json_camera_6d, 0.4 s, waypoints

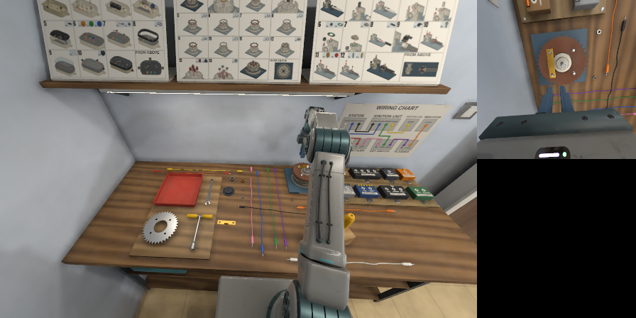R 336 -24 899, 0 76 65, -6 65 -76, 14. Base. Head 2 41. Camera 760, 0 -75 -66
{"arm": {"position": [0.336, -0.024, 0.899], "rotation": [0.998, 0.035, -0.043, -0.056, 0.653, -0.755], "gripper": 0.014}, "base": [0.000, 0.000, 0.000], "head": [0.040, 0.719]}

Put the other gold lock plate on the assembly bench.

{"arm": {"position": [0.376, 0.013, 0.954], "rotation": [0.998, 0.039, -0.048, -0.062, 0.656, -0.752], "gripper": 0.014}, "base": [0.000, 0.000, -0.001], "head": [0.040, 0.719]}
